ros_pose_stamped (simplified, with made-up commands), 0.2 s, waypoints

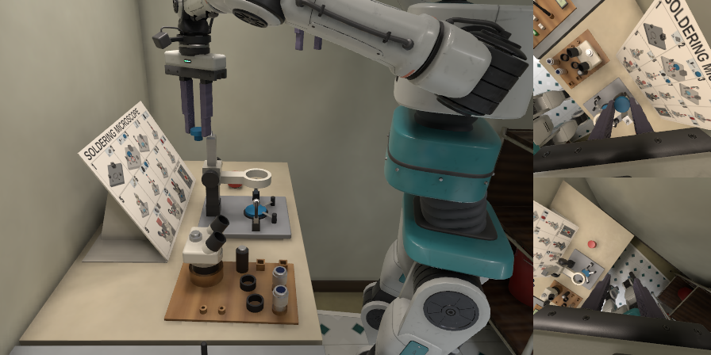R 389 -259 435, 0 0 -100, -67 -74 0, 53. L 554 104 274, 0 1 -100, 99 -15 0, 34. Base. Camera 164 805 535, 27 -86 -43, -95 -32 3
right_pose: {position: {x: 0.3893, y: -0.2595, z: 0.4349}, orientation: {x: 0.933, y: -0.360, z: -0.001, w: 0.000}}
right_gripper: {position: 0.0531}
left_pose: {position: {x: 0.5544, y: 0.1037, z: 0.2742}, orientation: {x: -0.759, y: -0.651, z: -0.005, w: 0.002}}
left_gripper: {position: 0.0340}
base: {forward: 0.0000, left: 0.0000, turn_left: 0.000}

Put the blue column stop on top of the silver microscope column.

right_pose: {position: {x: 0.3893, y: -0.2598, z: 0.4347}, orientation: {x: 0.933, y: -0.360, z: -0.001, w: 0.000}}
left_pose: {position: {x: 0.5527, y: 0.0676, z: 0.2982}, orientation: {x: -0.690, y: -0.724, z: -0.005, w: 0.003}}
left_gripper: {position: 0.0000}
